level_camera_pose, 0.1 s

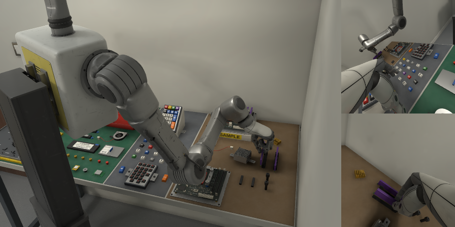R 318 817 1044, 7 100 -2, 94 -7 -34, 0, tips 17 40 133, 18 57 135, 7 47 72, -11 44 64. L -215 748 1275, 0 100 0, -76 0 65, 104, tips 9 10 133, 25 -112 135, 7 -113 135, -11 -113 131. Base. Camera 880, -4 51 86, 100 7 0
R580704511507600498594493466000t500500500i500500500m500500500r500500500 L446687569500600500424500565104t500500500i500500500m500500500r500500500 B500500500

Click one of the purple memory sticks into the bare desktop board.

R570699504506600497594493466000t503526489i505475487m500500497r500501498
